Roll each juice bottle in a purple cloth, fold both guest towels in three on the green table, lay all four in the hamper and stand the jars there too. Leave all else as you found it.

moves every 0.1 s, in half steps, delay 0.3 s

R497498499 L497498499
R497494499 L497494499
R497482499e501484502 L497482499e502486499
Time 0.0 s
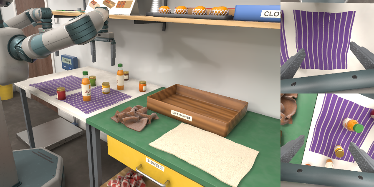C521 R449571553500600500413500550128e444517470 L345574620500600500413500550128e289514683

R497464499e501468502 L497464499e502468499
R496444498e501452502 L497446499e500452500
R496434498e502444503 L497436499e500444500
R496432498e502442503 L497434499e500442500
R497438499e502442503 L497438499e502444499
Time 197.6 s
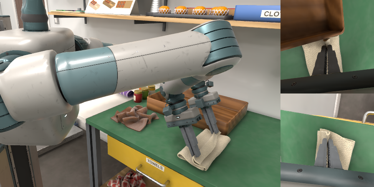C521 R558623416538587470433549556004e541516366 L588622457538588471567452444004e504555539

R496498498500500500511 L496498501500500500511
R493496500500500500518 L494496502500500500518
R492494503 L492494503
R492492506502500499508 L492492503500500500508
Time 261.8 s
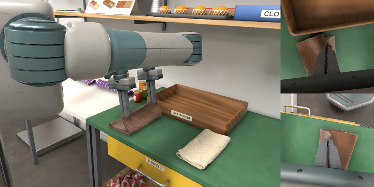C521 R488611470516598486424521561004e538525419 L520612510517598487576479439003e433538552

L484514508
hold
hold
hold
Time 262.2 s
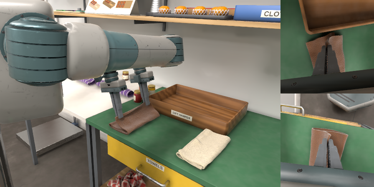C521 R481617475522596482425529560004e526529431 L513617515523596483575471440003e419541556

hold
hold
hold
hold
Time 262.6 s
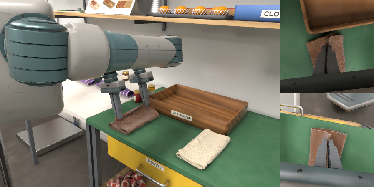C521 R481617475522596482425528560004e525530431 L513617515523596483575471440003e418542556

R491516504498500497500 L492514506499500498500e489500502
R481532511 L483530514
R474544515500500500500 L477540520500500500500
R476542514502500503500 L478540517502500503500
R483530507 L485526510
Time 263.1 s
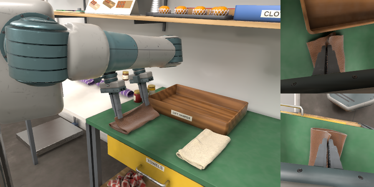C521 R480618476522596482425529560004e525530432 L512618516523596483575471440003e418542556

L492514503504500502500
L497504499
R498500497501500502500
hold
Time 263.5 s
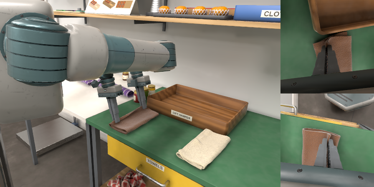C521 R477625478522596482425528560004e520536434 L509624519522596483575472440003e415543556

hold
R496500501504500507510 L497500502504500507510
R491502504511500512518 L493502504511500512519
R487504506514500517500e528506476 L490502507514500517500
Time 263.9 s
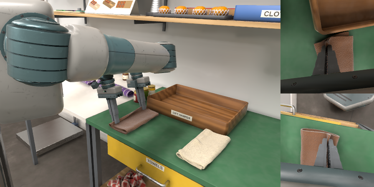C521 R476625478521596483425527560004e521536434 L509625519522596484575473440003e415543556

R488504508515500519509e531510471 L487502506515500519509
R485502510515500519500 L483500511515500519500
R482500512515500519509 L479500512515500519509
R479498515515500519500 L479500515516500520500
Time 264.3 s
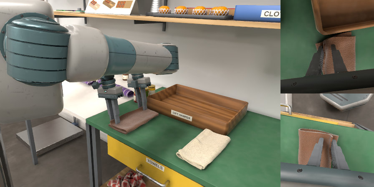C521 R475626479515598488423519561031e525537430 L508626520516598488577481439031e419543555

R477498516516500520504 L479498515518500519504
R474498518516500520500 L474496518518500519500
R468496524515500519500 L465496524515500519500
R463494528512500514500 L463494528512500514500
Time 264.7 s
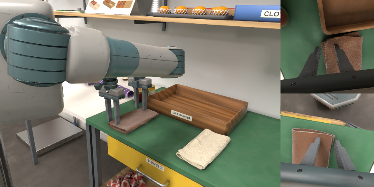C521 R472626482505600496422506562044e529539426 L505626522505600497578494438044e424541554

R463488528 L463488528
R470464520 L470464520
R486438507 L484436508
R518418483498500497500e519444496 L518416483498500497500
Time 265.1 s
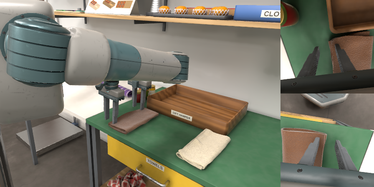C521 R467626486495600503422494562044e529542425 L500626526496600504578506438044e425540555

R545410460496500493500e539430479 L547408459496500493500
R568406444494500492500e552424462 L567406442493500493500
R572410439494500492500 L572410439493500493500
R553434454494500495500 L553434454
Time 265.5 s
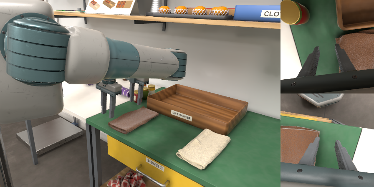C521 R465618487494600504422493562044e529538426 L498618528496600505578506438044e423536556

R528462474495500496500
L509484489
hold
hold
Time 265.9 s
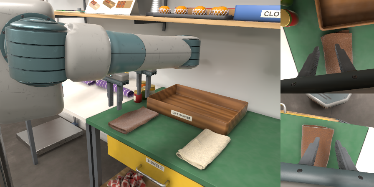C521 R477604478499600501422498562044e538526419 L509604519499600501578501438044e432531554

hold
hold
hold
R489534505493500490500 L488532503492500488500e463514510
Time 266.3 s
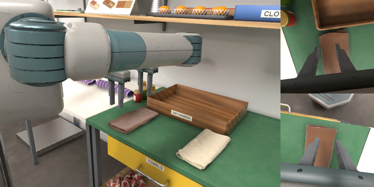C521 R477603478500600500422500562044e538525419 L509603518500600501578501438044e433531554

R480568516484500480500 L477568509484500480500e423538518
R468596524478500471500 L466596514478500471500e394554522
R466600528477500470500 L464602515477500470500
R476588519484500477500 L475588510483500478500
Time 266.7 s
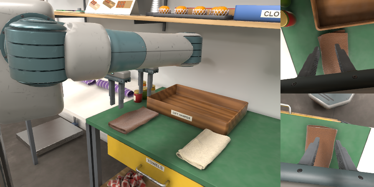C521 R477605478502600498422503562044e534527423 L509605518502600499578498438044e428533555

R488570508 L488570501
R499558498 L498556497
R502550496 L501550497
R499536498 L499536498
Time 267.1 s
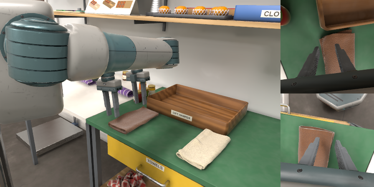C521 R472619482515598487423520561044e521532434 L504619521515598488577481439044e415539557

hold
hold
hold
R501504497500500500494 L501502497499500498493
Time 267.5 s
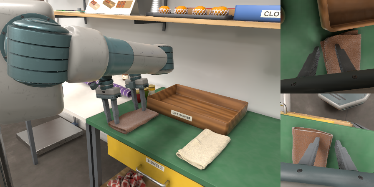C521 R472628482517597486424523561044e518538435 L505628521517598487576478439044e414544556

R501504494499500498500 L503502493498500497500
R504502492497500495493 L506500491497500495500
R506502491 L508500490497500495493
R508500490497500495494 L509498489497500495500
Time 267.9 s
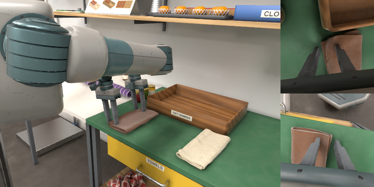C521 R472629482518597486424523561038e518538435 L504629521518597486576477439037e413544556

R509500489495500496500 L509496492497500495493
R509498489494500495493 L509496489496500493500
R510498490 L508496490496500493493
R510498490497500495493 L508496490
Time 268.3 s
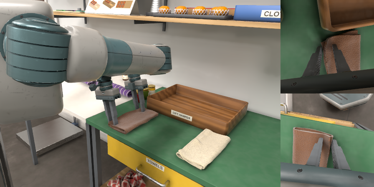C521 R473629482520597484425525561025e517538436 L505629520520597485576475440030e413545556

R510498490497500495500 L506498491497500495494
R508498490
R506498491498500497500
hold
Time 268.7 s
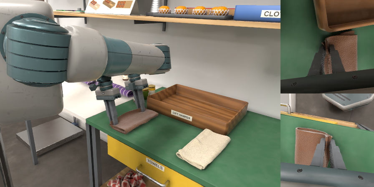C521 R474629481522596482425528560014e517538436 L506628519523596483575471440017e412545556

R502500496499500498495 L501498497500500500496
R502500496 L502498496
R502500496
hold
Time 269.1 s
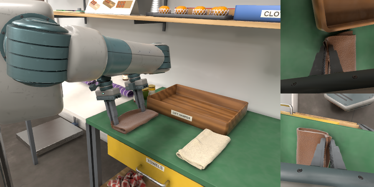C521 R475628480524595481426531559011e516537437 L507628519525595482574469441008e412545556

R502500496500500500496 L502498496500500500497
hold
L501500497
hold
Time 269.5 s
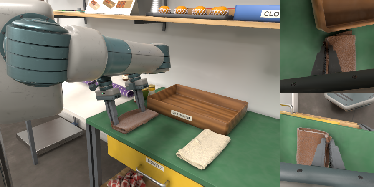C521 R475628480524595481426531559011e516537437 L507628518524595482575470441008e412545556

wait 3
R504482492500502500500e506486498 L501482494500502500500
R508464487500504500500e514474495 L504464492500504500500
R514440481500504500497e523458491 L512440485
R521424474500502500497 L518424476
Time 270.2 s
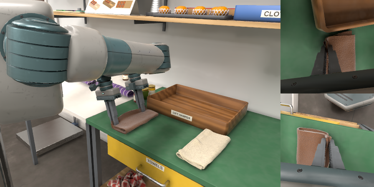C521 R475628480524595481426531559010e516537437 L507628518524595482575470441007e412545556

R531412464500498500497 L528410466500500500500
R542408455500494500497 L535406459500496500500
R557408442499488498497 L538408457499488498500
R570414436497480495497 L538414457498478497500e539468497
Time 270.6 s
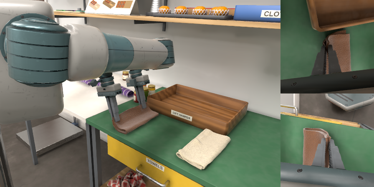C521 R477619478523595481427530561010e522529434 L509619516524595481574470440007e415541557

R573428436497472495497 L529428464498470497500
R569444441495466496497 L518442473497466495500
R565454446495464496500 L510454479498464497500
R564460452497462495497 L506462481498462497500
